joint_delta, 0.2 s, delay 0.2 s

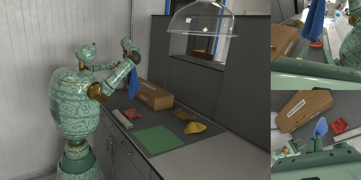R joints 148 21 -102 89 -94 103 63, 478 -62 1290, 36 8 -93, -45 -86 -25, 2. L joints 90 44 -74 84 -56 83 -96, 511 96 1145, -20 -92 -33, -98 22 -1, 43. Torso joints 316. Base. Camera -532 -1219 1644, 64 69 -34, 74 -67 5

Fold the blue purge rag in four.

R500500500500500500501498 B500500500
